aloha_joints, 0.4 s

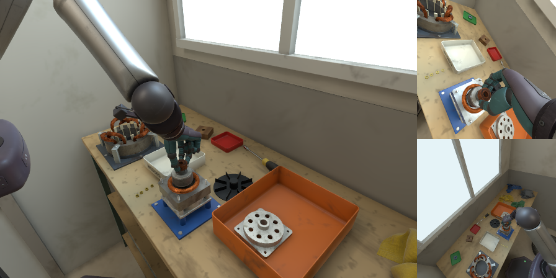R joints 8 47 -41 106 -99 -61 50, 461 -202 988, -6 -3 -100, 83 55 -6, 26, tips 15 26 124, 23 67 125, 5 67 125, -10 43 56, -22 42 51. Torso joints 798. Base. Camera 221 -652 1360, 51 69 -51, 78 -62 -5
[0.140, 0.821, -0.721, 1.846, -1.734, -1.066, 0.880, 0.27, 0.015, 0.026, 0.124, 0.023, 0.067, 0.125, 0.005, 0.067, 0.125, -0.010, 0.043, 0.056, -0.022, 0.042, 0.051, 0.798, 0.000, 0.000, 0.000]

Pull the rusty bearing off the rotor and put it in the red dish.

[0.265, 0.829, -0.650, 1.876, -1.615, -1.167, 0.709, 0.12, 0.018, 0.055, 0.113, 0.021, 0.051, 0.120, 0.005, 0.052, 0.119, -0.011, 0.043, 0.055, -0.021, 0.042, 0.050, 0.798, 0.000, 0.000, 0.000]
